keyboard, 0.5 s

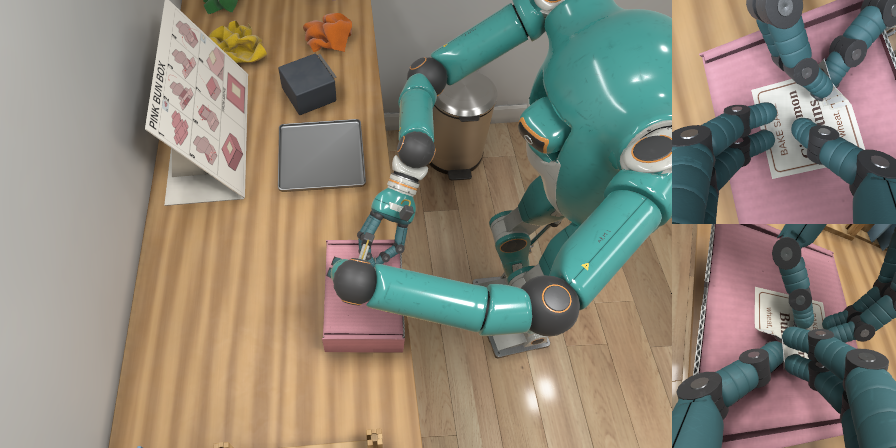R 22 1026 573, -38 59 -71, -88 -47 7, 0, tips 0 -7 145, 12 7 146, -12 7 146. L -17 1023 538, -2 86 50, 92 21 -33, 11, tips 0 14 145, 12 -14 147, -12 -14 146. Base. Camera 1115, -5 84 54, 100 5 0

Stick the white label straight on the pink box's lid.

R> z19 thumb 0 -12 0 index 0 9 0 middle 0 10 0 L> z3 thumb 0 1 0
